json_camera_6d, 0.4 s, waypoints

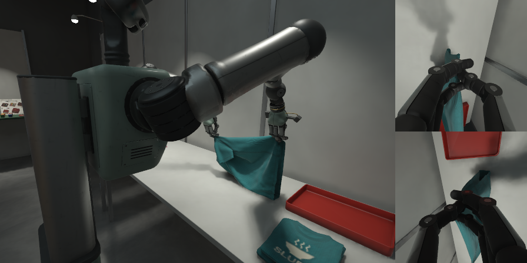R 385 27 881, 29 83 47, -68 53 -51, 0, tips 0 -4 143, 23 -8 141, 0 11 150, -23 -7 142. L 106 16 1198, 30 83 47, 69 -53 50, 0, tips 0 2 142, 23 11 141, 0 -13 150, -23 6 142. Base. Camera 533, 1 -98 -22
{"right": {"position": [0.385, 0.027, 0.881], "rotation": [0.671, 0.173, -0.721, -0.681, 0.529, -0.506], "gripper": 0.000, "thumb": [0.000, -0.004, 0.143], "index": [0.023, -0.008, 0.141], "middle": [0.000, 0.011, 0.150], "ring": [-0.023, -0.007, 0.142]}, "left": {"position": [0.106, 0.016, 1.198], "rotation": [-0.664, -0.174, 0.727, 0.686, -0.529, 0.500], "gripper": 0.000, "thumb": [0.000, 0.002, 0.142], "index": [0.023, 0.011, 0.141], "middle": [0.000, -0.013, 0.150], "ring": [-0.023, 0.006, 0.142]}, "base": [0.000, 0.000, 0.000]}

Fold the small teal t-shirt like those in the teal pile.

{"right": {"position": [0.355, 0.075, 0.864], "rotation": [0.672, 0.171, -0.721, -0.691, 0.494, -0.527], "gripper": 0.000, "thumb": [0.000, 0.011, 0.134], "index": [0.023, -0.008, 0.141], "middle": [0.000, -0.010, 0.141], "ring": [-0.023, -0.008, 0.141]}, "left": {"position": [0.075, 0.065, 1.182], "rotation": [-0.665, -0.172, 0.727, 0.696, -0.495, 0.519], "gripper": 0.000, "thumb": [0.000, -0.010, 0.134], "index": [0.023, 0.011, 0.142], "middle": [0.000, 0.008, 0.141], "ring": [-0.023, 0.006, 0.142]}, "base": [0.000, 0.000, 0.000]}
